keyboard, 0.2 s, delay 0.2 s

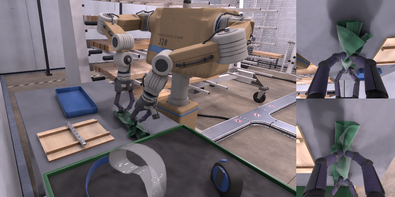R -88 410 865, 5 100 -7, 84 0 55, 0, tips 0 -11 145, 0 5 143. L -21 410 760, -25 89 38, -83 0 -55, 0, tips 0 11 145, 0 -5 144. Base. Camera 459, 2 37 93, 100 -5 0

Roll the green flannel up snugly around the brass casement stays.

R> a2 f1 s1 L> a2 f1 s1
